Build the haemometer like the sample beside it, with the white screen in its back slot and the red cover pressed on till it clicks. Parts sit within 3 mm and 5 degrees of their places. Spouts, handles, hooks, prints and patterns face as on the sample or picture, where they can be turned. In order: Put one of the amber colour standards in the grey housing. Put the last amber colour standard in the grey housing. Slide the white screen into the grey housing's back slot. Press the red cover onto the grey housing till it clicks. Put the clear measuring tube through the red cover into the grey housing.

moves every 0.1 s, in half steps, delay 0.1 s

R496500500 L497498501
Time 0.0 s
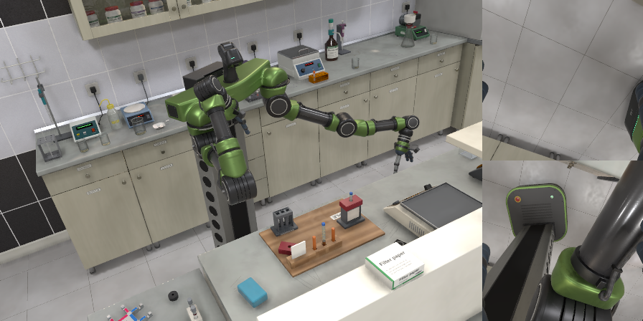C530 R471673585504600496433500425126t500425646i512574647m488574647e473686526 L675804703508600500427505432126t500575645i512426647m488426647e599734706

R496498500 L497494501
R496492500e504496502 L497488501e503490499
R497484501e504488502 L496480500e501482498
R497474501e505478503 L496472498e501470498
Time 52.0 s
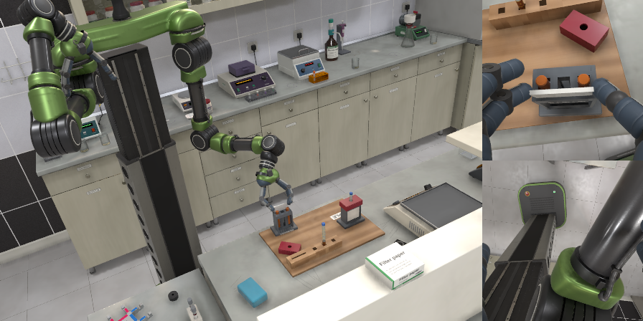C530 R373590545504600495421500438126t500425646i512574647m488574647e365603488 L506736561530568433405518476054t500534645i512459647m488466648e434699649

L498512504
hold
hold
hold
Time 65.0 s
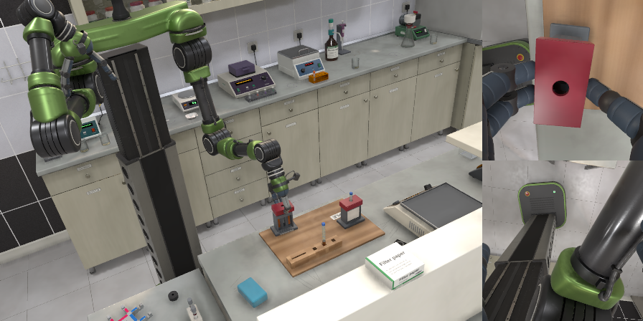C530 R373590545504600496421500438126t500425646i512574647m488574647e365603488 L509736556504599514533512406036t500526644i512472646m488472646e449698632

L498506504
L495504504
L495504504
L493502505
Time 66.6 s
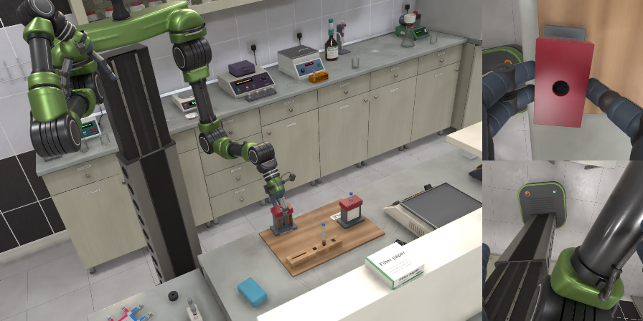C530 R373590545504600496421500438126t500425646i512574647m488574647e365603488 L508738557512599507534502406036t500526644i512472646m488472646e444699638

L502504501
L502508501
L502512501
L501516503
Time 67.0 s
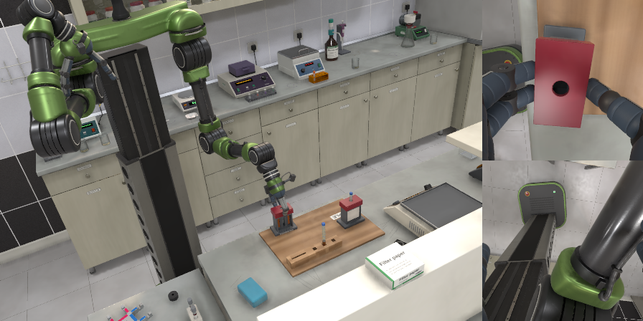C530 R372590545504600495421500438126t500425646i512574647m488574647e365603488 L508739557513599507534502406036t500526644i512472646m488472646e444699638

L501520503499502502500
L501522503
L501524503
Lt500473489i500524493m500524493
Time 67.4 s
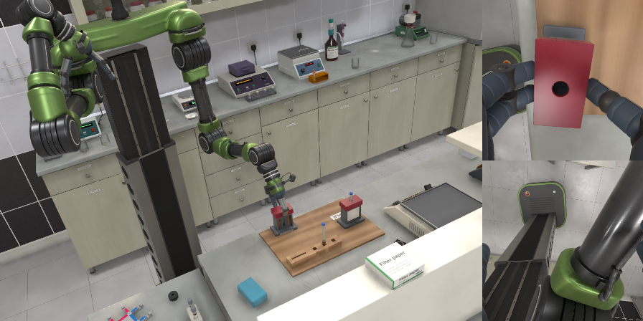C530 R372590546504600495421500438126t500425646i512574647m488574647e365603488 L508739557512599506533502406036t500525643i512472646m488472646e444699638

hold
L501516503
L501506503
L501504503t500472489i500525493m500525492
L501502503500500500500
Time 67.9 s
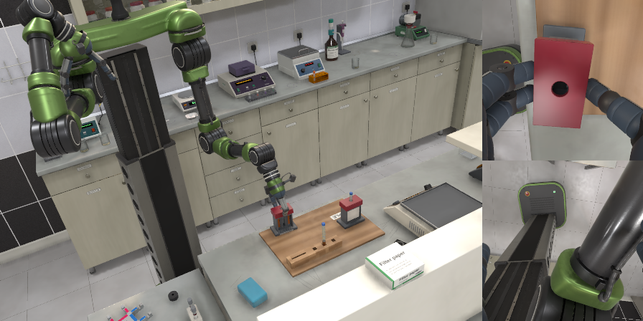C530 R372590545504600495421500438126t500425646i512574647m488574647e365604488 L508739557512599507533502406036t500525643i512472646m488472646e444699638

L500500504
hold
hold
L499502502
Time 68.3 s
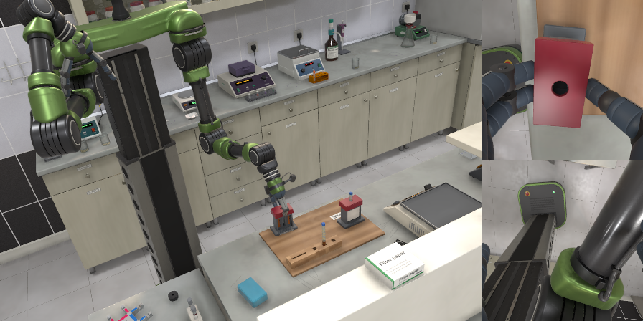C530 R373590545504600495421500438126t500425646i512574647m488574647e365603488 L508739557512599507534502406036t500525643i512472646m488472646e444699638

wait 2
L501500503t500485495i500513497m500513497
Lt500499500i500501500m500501500
L501498503t500501500i500499500m500499500
L501494503t500502500i500497500m500497500
L501484503t500503500i500497500m500497500
L499474502t500506500i500495500m500496500
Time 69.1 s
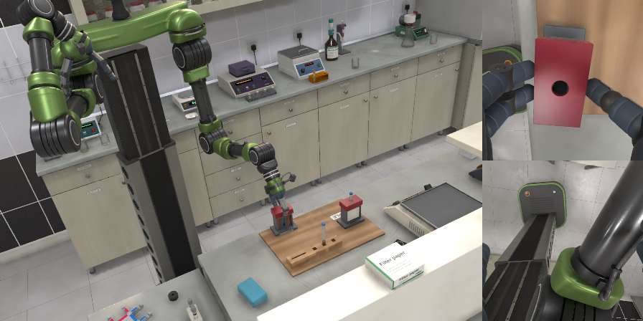C530 R373590545504600495421500438126t500425646i512574647m488574647e365603488 L508739557512599507534502406042t500528644i512469646m488469646e444699638

L499464502t500507501i500497500
L498464504
L499474502t500503501
L499486502
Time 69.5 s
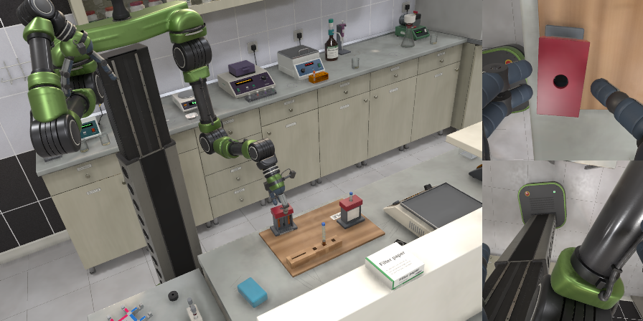C530 R373590545504600495421500438126t500425646i512574647m488574647e365603488 L508733557512599506533502406052t500535645i512466646m488466646e445699637

hold
hold
hold
L509488496502500501500t500492500i500508500m500508500
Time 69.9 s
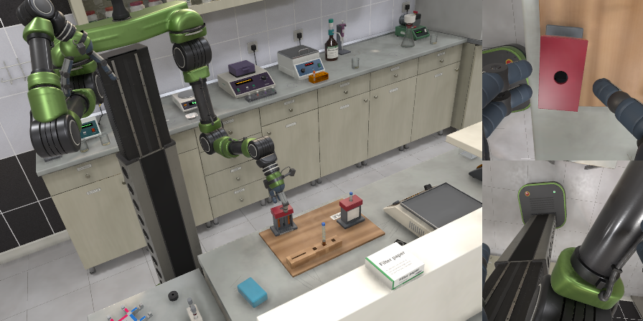C530 R373590545504600495421500438126t500425646i512574647m488574647e365603488 L508732557512599507533502406052t500535645i512466646m488466646e445699637

L519476485504500500500t500488500i500512500m500512500
L540466465509502500500t500489500m500512500
L558464447513502500500t500489500i500511500m500511500
L577464430516504500500t500493498i500505499m500505499
